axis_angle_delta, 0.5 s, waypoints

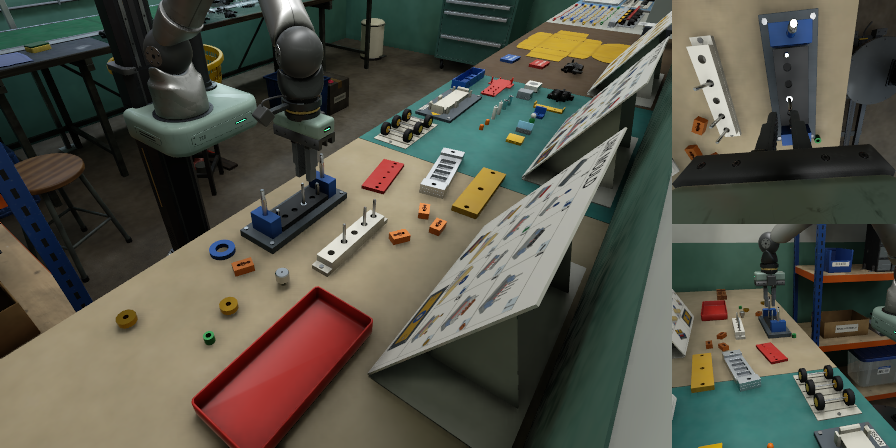R 583 -93 108, 0 0 -100, -100 0 0, 16. Camera 1042 -588 516, -48 62 -63, 79 61 0

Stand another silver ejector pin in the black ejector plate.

position: 12.7 2.3 -1.6; rotation: 0.00 0.98 0.20 0.1; gripper: 2.4
